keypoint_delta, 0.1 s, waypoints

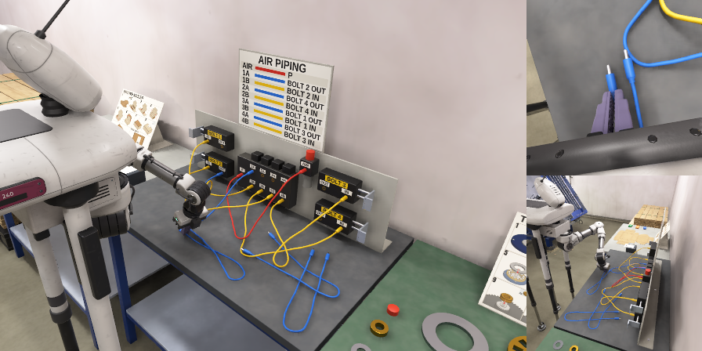R -255 832 1156, -29 91 31, 74 1 67, 4. Base. Camera 1705, 2 46 89, 100 -4 0

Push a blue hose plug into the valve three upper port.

R502504481503500502496500497 B500500500
